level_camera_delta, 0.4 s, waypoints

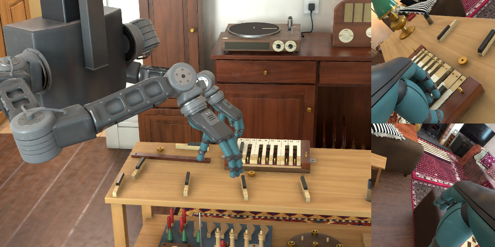R 55 674 1340, 0 100 0, 76 0 -64, 96, tips 15 -12 123, 21 106 124, 4 106 125, -13 107 122. L 125 926 2052, -1 100 0, -90 -1 43, 19, tips 15 -30 124, 23 -64 125, 6 -64 125, -10 -40 66. Base. Camera 1019, -2 39 92, 100 4 0

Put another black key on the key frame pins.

R500500499500500500500 L445499538499570499501t500500500m500500500r500500500 B500500500
